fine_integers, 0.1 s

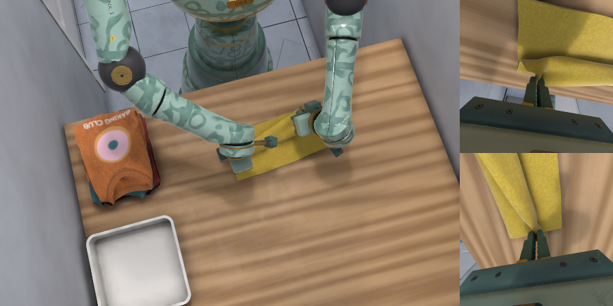R 400 -84 50, -7 0 -100, 99 10 -7, 6. L 336 120 57, -50 -10 -86, 9 -99 6, 4. Base. Camera 703 -166 1302, -24 6 -97, 26 96 -1
39984,-8383,4986,-20781,-22875,770,582,33611,11976,5651,29541,1136,-8015,440,0,0,0

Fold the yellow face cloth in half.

40366,-8424,4794,-20805,-22901,745,1682,33701,12170,5610,29539,1136,-8021,1640,7,-6,1
